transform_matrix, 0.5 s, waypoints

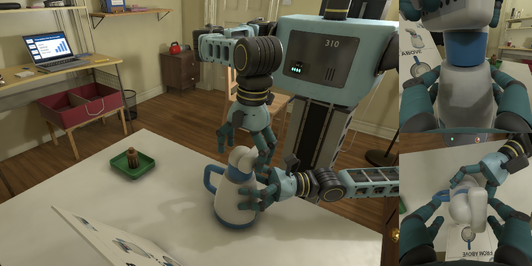R 498 28 199, -1 -1 -100, -5 100 -1, 84, tips 19 -50 131, 19 50 131, -19 50 131, -19 -50 131. L 494 27 101, 71 -71 0, -71 -71 -1, 69, tips 19 42 131, 19 -43 131, -19 -56 131, -19 56 131. Base. Camera 882 264 522, -61 -60 -52, -71 71 1
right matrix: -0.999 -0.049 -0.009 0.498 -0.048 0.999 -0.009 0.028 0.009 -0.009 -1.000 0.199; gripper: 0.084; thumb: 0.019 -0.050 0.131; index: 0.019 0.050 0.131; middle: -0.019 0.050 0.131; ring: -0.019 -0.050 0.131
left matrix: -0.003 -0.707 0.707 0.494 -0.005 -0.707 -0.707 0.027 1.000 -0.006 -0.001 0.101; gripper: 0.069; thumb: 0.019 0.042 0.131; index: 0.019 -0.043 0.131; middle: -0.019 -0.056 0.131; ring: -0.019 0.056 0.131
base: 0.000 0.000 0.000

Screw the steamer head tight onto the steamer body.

right matrix: -0.634 -0.774 -0.001 0.498 -0.774 0.634 -0.012 0.028 0.010 -0.007 -1.000 0.229; thumb: 0.019 -0.051 0.131; ring: -0.019 -0.051 0.131
left matrix: 0.007 -0.708 0.706 0.494 0.007 -0.706 -0.708 0.027 1.000 0.010 0.000 0.101; gripper: 0.055; thumb: 0.019 0.015 0.128; index: 0.018 -0.002 0.122; middle: -0.020 -0.017 0.129; ring: -0.020 0.020 0.131
